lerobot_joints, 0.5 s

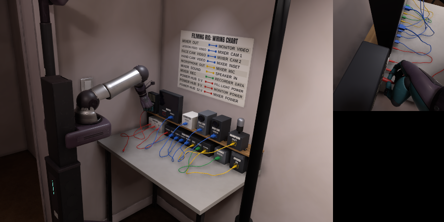R joints 2 72 56 67 100 -69 -11, 677 230 153, 41 40 -82, -8 -88 -47, 0, tips 17 37 105, 19 56 108, 7 45 62, -10 42 57, -20 38 54. Torso joints 785. Base. Camera -597 -1245 858, 66 67 -34, 72 -69 5
{"j1.pos": 1.7, "j2.pos": 72.3, "j3.pos": 55.5, "j4.pos": 67.2, "j5.pos": 100.0, "j6.pos": -69.5, "j7.pos": -11.1, "grip.pos": 0, "thumb_x.pos": 16.6, "thumb_y.pos": 36.8, "thumb_z.pos": 105.5, "index_x.pos": 18.6, "index_y.pos": 55.7, "index_z.pos": 108.0, "middle_x.pos": 6.8, "middle_y.pos": 45.1, "middle_z.pos": 62.3, "ring_x.pos": -9.7, "ring_y.pos": 42.4, "ring_z.pos": 56.8, "little_x.pos": -20.4, "little_y.pos": 37.6, "little_z.pos": 54.2, "t1.pos": 784.8, "forward.pos": 0.0, "left.pos": 0.0, "turn_left.pos": 0.0}

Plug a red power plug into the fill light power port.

{"j1.pos": 1.6, "j2.pos": 72.3, "j3.pos": 55.5, "j4.pos": 67.4, "j5.pos": 100.0, "j6.pos": -69.5, "j7.pos": -10.8, "grip.pos": 7, "thumb_x.pos": 16.4, "thumb_y.pos": 32.0, "thumb_z.pos": 105.7, "index_x.pos": 18.0, "index_y.pos": 60.3, "index_z.pos": 107.9, "middle_x.pos": 6.9, "middle_y.pos": 44.3, "middle_z.pos": 63.0, "ring_x.pos": -9.9, "ring_y.pos": 41.8, "ring_z.pos": 56.0, "little_x.pos": -19.9, "little_y.pos": 37.6, "little_z.pos": 54.5, "t1.pos": 784.7, "forward.pos": -0.2, "left.pos": 0.0, "turn_left.pos": 0.0}
